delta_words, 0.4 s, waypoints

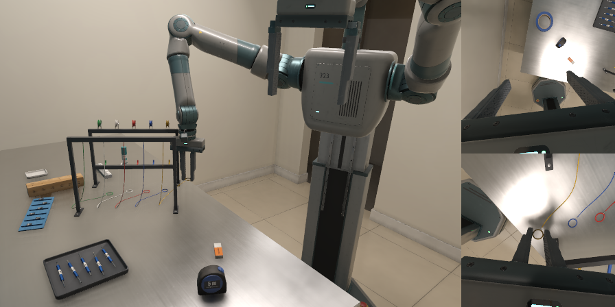R -154 557 1239, 0 100 0, -99 0 17, 25. L 148 105 644, 0 100 0, -85 0 53, 128. Base. Camera 617, 1 34 94, 100 -3 0

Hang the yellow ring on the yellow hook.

R left 19 up 156 tipnear 2 ccw 2 close 5 L right 1 tipaway 0 B500500500
